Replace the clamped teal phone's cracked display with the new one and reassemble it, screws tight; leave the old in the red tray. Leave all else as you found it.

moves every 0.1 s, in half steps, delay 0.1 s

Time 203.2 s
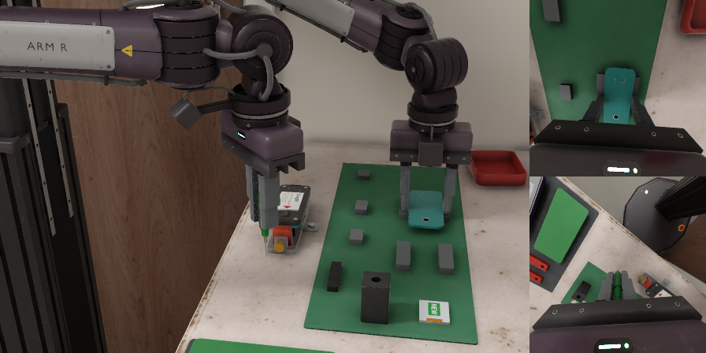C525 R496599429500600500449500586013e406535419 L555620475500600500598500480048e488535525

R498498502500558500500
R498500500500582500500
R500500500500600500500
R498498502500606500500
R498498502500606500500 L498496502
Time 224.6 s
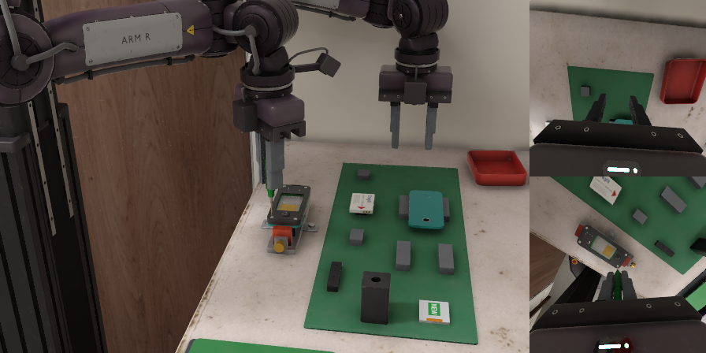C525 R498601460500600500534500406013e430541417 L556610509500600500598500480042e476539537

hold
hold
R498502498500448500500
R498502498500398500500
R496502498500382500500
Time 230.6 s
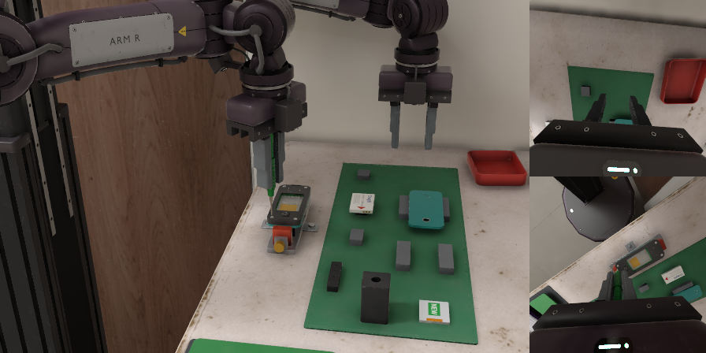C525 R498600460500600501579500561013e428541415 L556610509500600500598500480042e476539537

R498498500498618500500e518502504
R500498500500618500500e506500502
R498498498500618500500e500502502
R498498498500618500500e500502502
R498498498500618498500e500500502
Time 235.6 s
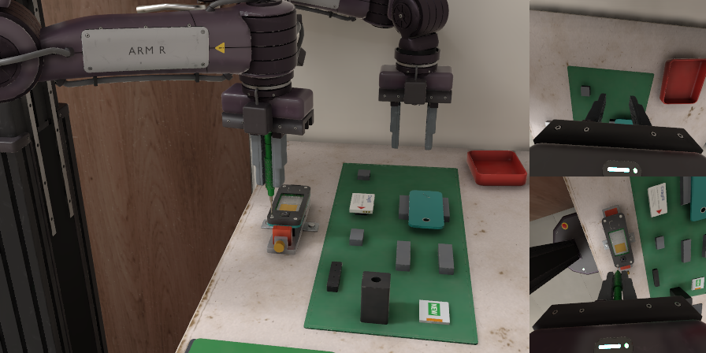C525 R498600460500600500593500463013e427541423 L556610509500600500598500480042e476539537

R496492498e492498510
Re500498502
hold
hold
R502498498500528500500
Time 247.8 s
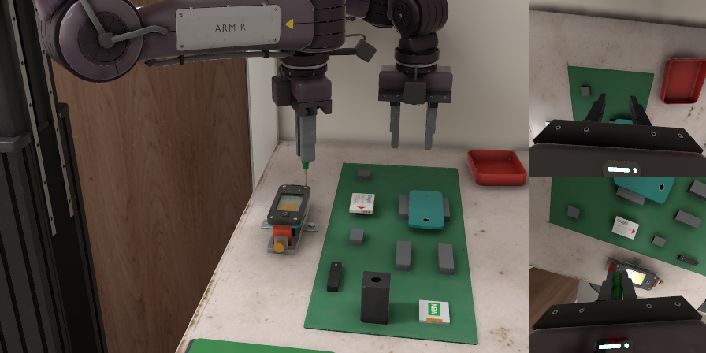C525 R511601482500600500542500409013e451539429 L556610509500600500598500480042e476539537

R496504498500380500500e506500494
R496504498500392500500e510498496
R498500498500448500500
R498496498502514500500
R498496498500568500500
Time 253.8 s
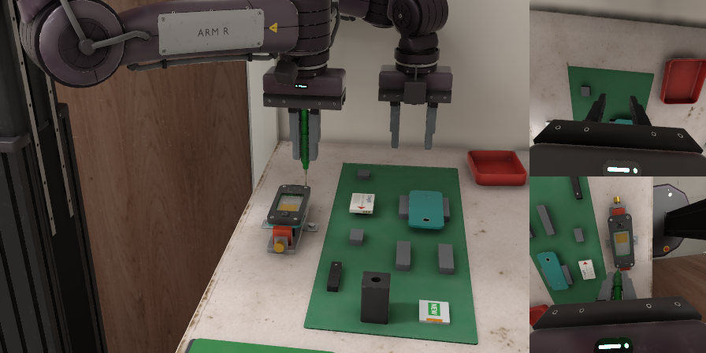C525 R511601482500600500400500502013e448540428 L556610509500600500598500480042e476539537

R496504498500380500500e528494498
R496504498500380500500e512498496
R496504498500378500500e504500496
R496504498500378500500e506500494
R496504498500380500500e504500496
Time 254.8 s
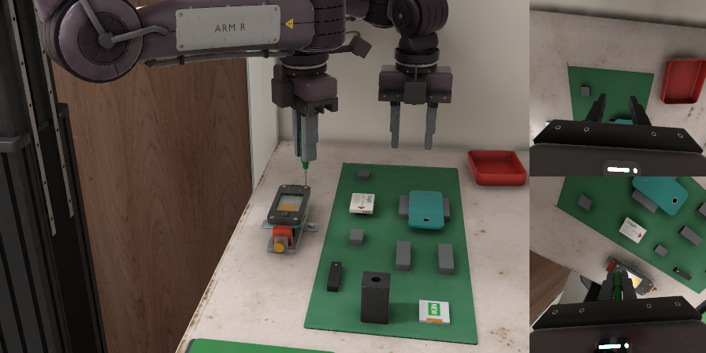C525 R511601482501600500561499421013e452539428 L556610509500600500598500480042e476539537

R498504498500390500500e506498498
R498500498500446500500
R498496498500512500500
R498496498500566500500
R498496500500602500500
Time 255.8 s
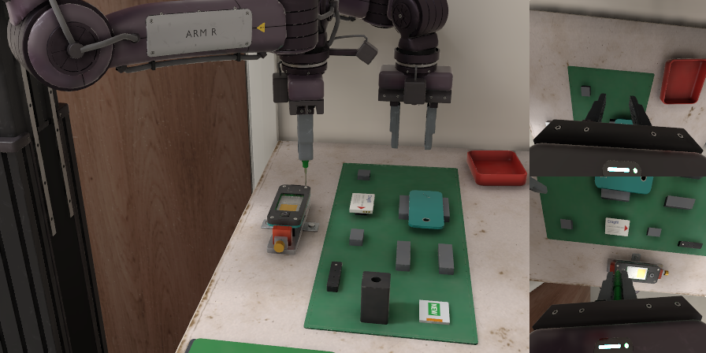C525 R511600482500600500477500403013e443541428 L556610509500600500598500480042e475539537

R498500498500618498500
R498498500500616498500
R498498500500616500500
R498500498500616500500
R498498498500618500500
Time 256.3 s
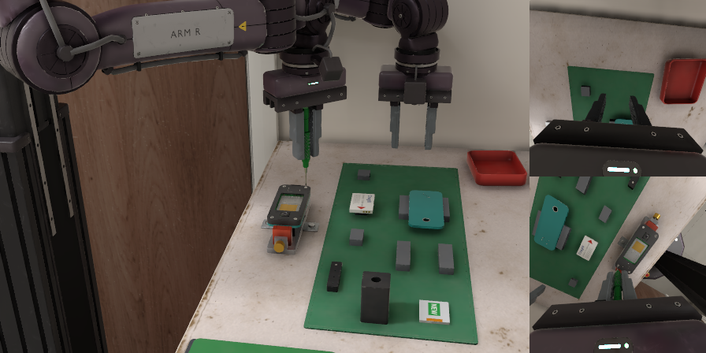C525 R511600482500600500402500479013e440541426 L556610509500600500598500480042e475539537

R498498498500618500500
R498498500500618500500
R498500500500616500500
R498500498500616500500
R498498498498618500500
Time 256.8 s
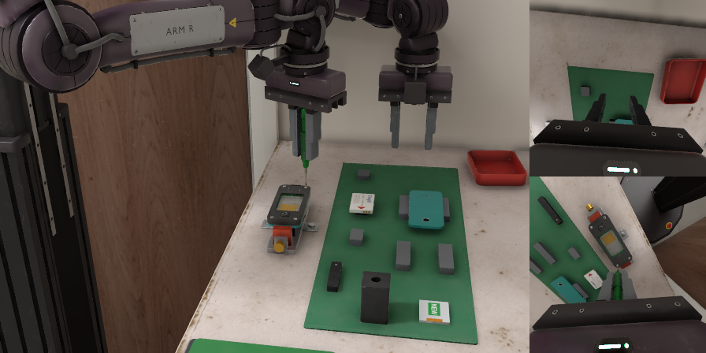C525 R511601482500600500439500579013e440541427 L556610509500600500598500480042e476539537

R498498500498618500500
R498498498500618500500e514496524
R498498498500616500500
R498498500500616500500
R498498498500618500500
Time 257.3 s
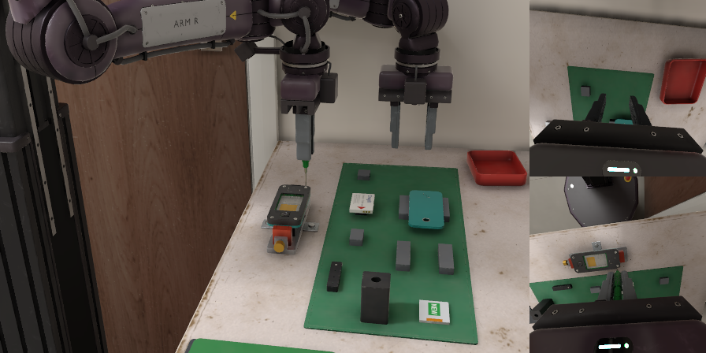C525 R511600482500600500545500589013e444540432 L556610509500600500598500480042e476539537

R498498498500618500500e506498512
R498498498498616500500e504500500
R498500498498616500500e500500500
R498500498500618498500e498500504
R496498498500620498500e498502502
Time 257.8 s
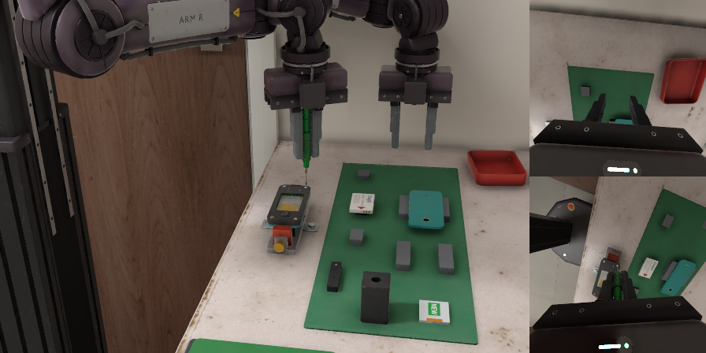C525 R511601482500600500600500498013e445540434 L556610509500600500598500480042e476539537

R496498500502618500500e498500500
R498498498500618500500e500500502
R498500498500616500500e502500502
R498502498500600500500e500500504
R498504498500580500500e498500504
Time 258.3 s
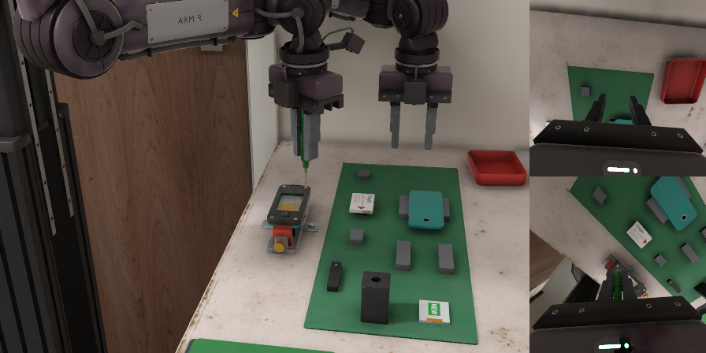C525 R511601482500600500547500412013e444540434 L556610509500600500598500480042e476539537

R498500500500546500500
hold
hold
R498502498500450500500
R498502498500400498500
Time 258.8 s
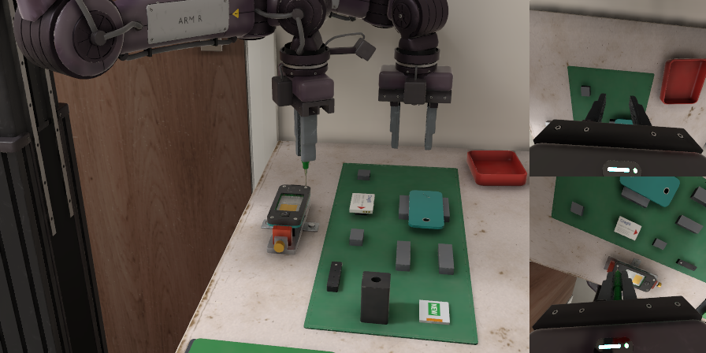C525 R511601482500600500541500409013e444540433 L556610509500600500598500480042e476539537

R496502498502382498500
R496504498502380500500
R498504498500380500500
R496504498500380500500
R496504498500380500500
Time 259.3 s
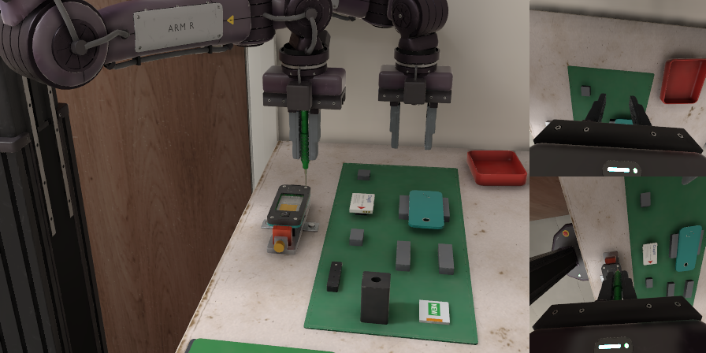C525 R511601482500600500600500497013e441541428 L556610509500600500598500480042e476539537

R498504498500380500500
R498504498500378500500
R498504498500378500500
R498504498500380500500
R498504498500380500500
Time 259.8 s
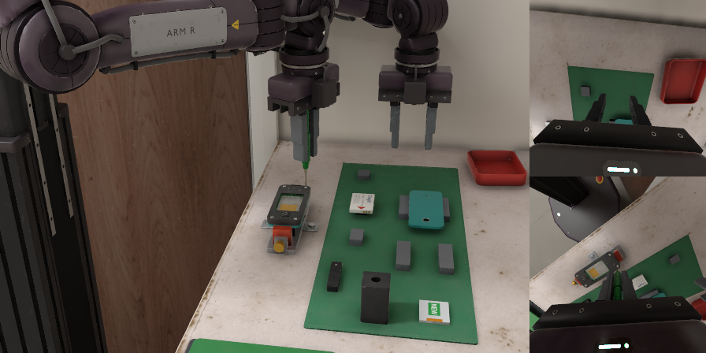C525 R511601482500600500546500589013e440541426 L556610509500600500598500480042e476539537

R498504498500380500500
R498504498500380500500
R498504498502380500500
R498504498502380500500e520498506
R498504498500380500500
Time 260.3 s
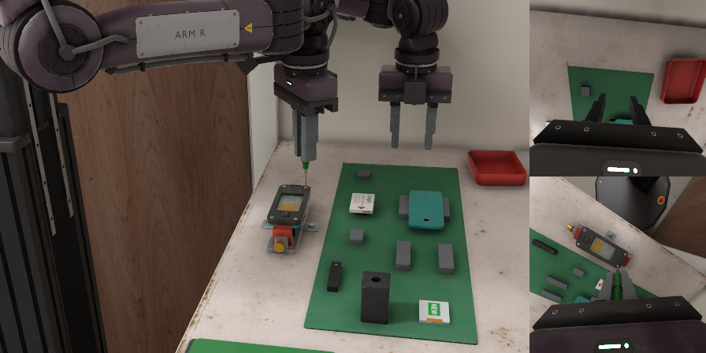C525 R511601482500600500440500580013e442541427 L556610509500600500598500480042e476539537

R498504498500380500500
R496504498500380500500
R496504498500380500500
R496504498500378500500
R498504498500378500500e530494496
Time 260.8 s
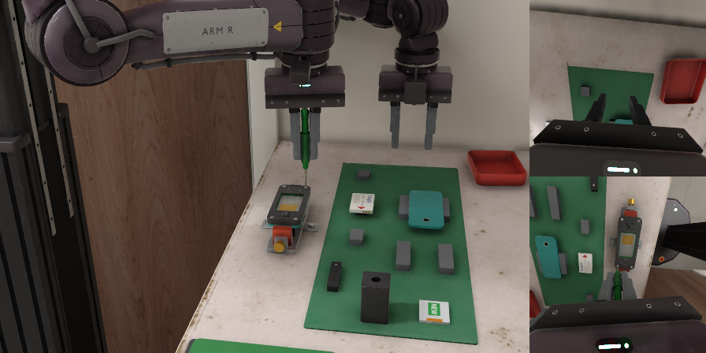C525 R511601482500600500402500480013e450540429 L556610509500600500598500480042e476539537

R498504498500380500500e516498494
R496504498500380500500e508500494
R496504498500380500500e504500494
R496504498500380500500e506500494
R496504498500380500500e506500494
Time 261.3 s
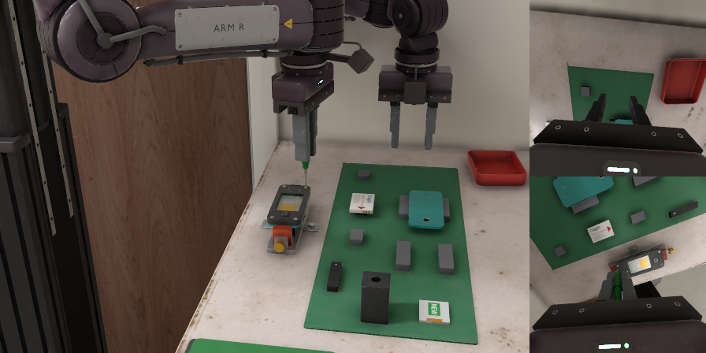C525 R511601482500600499475500403013e451539429 L556610509500600500598500480042e476539537

R496504498500378500500e504500496
R496504498500378500500e504500496
R496504498500380502500e502500496
R498504498500380502500e504498496
R496504498500390500500
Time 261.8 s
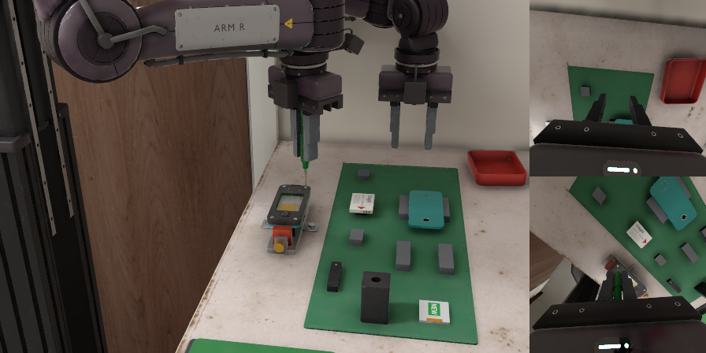C525 R511601482500600499577499436013e451539428 L556610509500600500598500480042e476539537

R498500498502446500500e508500500
R498496498502512502500
R498496498500568500500
R498496500500602498500
R496498498500614500500
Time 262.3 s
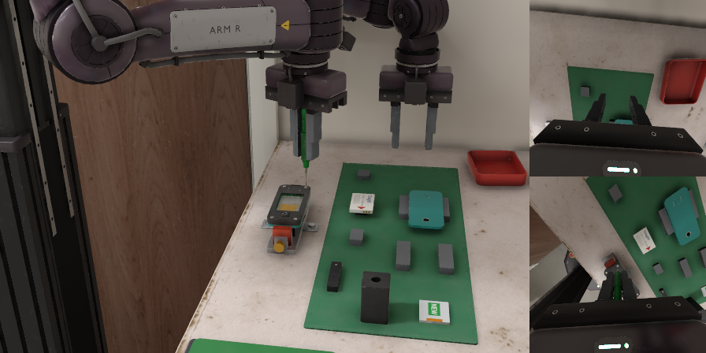C525 R511600482500600500562500421013e448540429 L556610509500600500598500480042e475539537

R498498496500616500500
R500498498500618498500
R498498500500618498500
R498500500500616500500
R498500498500616500500
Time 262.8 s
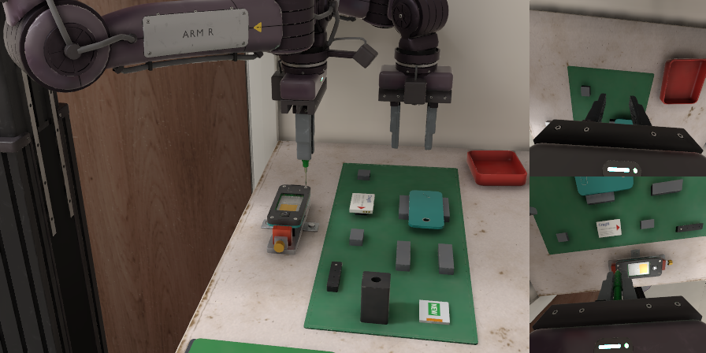C525 R511600482500600500456500410013e442541427 L556610509500600500598500480042e475539537

R498498498500618500500
R498498498500618500500
R498500498500618500500
R498500498498616500500
R498498498498616500500
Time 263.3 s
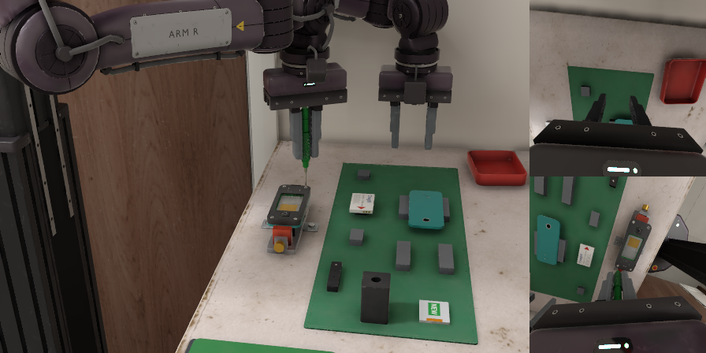C525 R511600482500600500400500501013e440541426 L556610509500600500598500480042e476539537

R498498500500618500500
R498498500500618498500
R498500498500616500500
R498500498500618500500
R498498500500618500500
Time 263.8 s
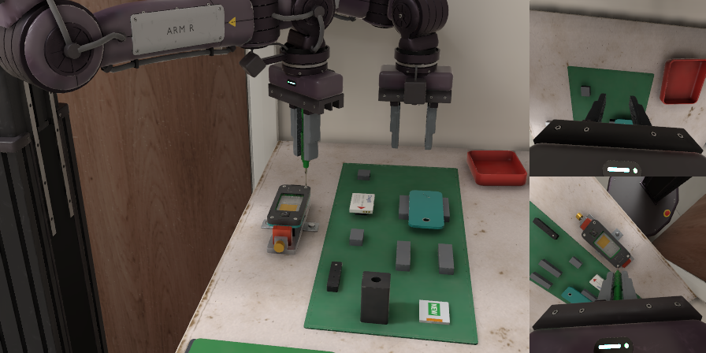C525 R511601482500600500458500591013e441541427 L556610509500600500598500480042e476539537

R500498498500618500500
R498498498500616500500
R498498498498616500500e518494526
R498498500500616500500
R498498500500618500500e510496522
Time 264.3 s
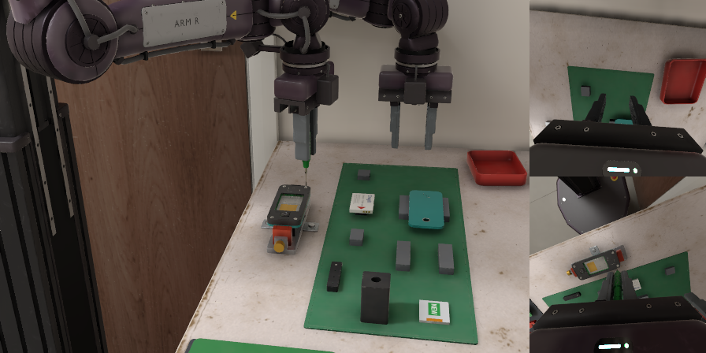C525 R511600482500600500563500577013e444540433 L556610509500600500598500480042e476539537

R496498498498618500500e506500506
R498498498498618500500e504500502
R498500498500618498500e498500502
R498500498500618498500e498502504
R496498498500618500500e500502502
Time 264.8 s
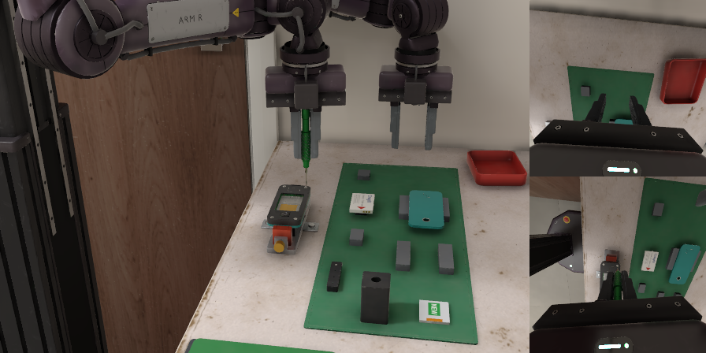C525 R511600482500600500597500476013e445540434 L556610509500600500598500480042e476539537

R498498500502618500500e500500502
R498498498500614500500e500500502
R498500498500600500500e498500500
R498504498500580498500e496500500
R496504498500546500500
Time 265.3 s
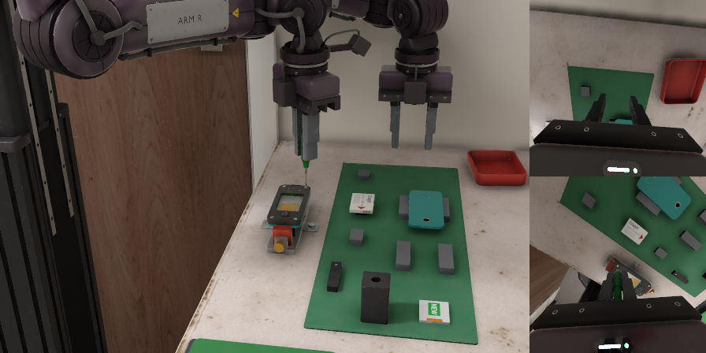C525 R511601482500600500534500406013e444540433 L556610509500600500598500480042e476539537

R496502498500516500500
hold
hold
R498502498
R498502498500472500500
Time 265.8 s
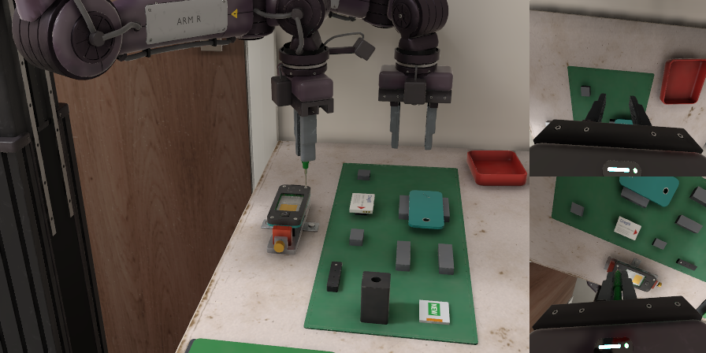C525 R511601482500600500527500404013e444540434 L556610509500600500598500480042e476539537

R498502498500424500500
R498502498500392500500
R496502498500380500500
R496504498500378500500
R496504498502380500500
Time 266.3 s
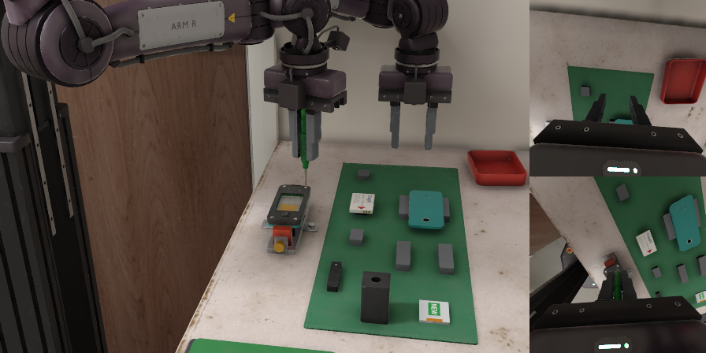C525 R511601482500600500593500464013e442541429 L556610509500600500598500480042e476539537

R496504496502380500500
R496504498500380500500
R498504498500378500500
R498504498500378500500
R498504498500380500500
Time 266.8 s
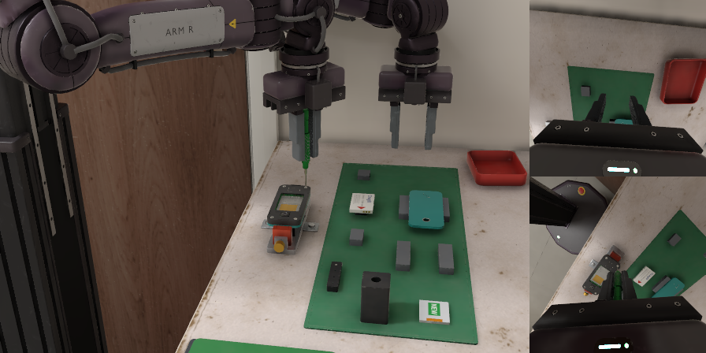C525 R511601482500600500573500569013e440541426 L556610509500600500598500480042e476539537

R498504498500380500500
R498504498500378500500
R496504498500380500500
R496504498500380500500
R498504498500380500500e520498506
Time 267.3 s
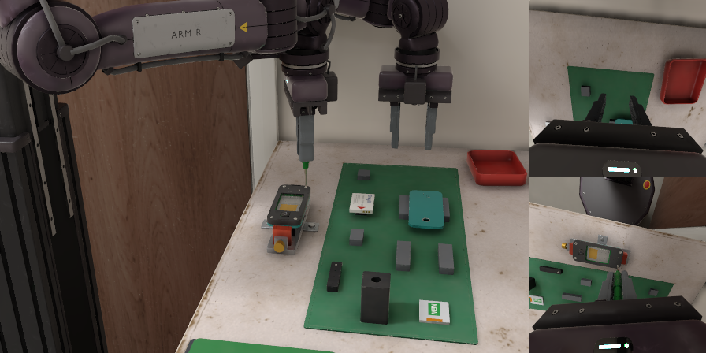C525 R511601482500600500470500595013e441541426 L556610509500600500598500480042e476539537

R498504498500378500500
R498504498500378500500
R498504498500378500500
R498504498500380500500
R496504498500380500500
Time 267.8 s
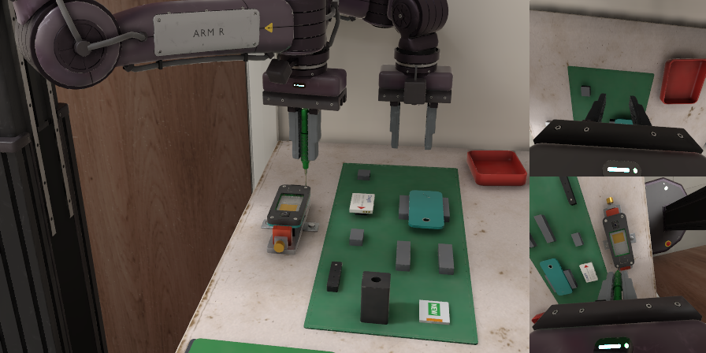C525 R511601482500600500401500514013e447540428 L556610509500600500598500480042e476539537

R496504498500378500500
R496504498500380500500e524494498
R498504498500380500500e510498496
R496504498500378500500e506498496
R496504498500378500500e504500496
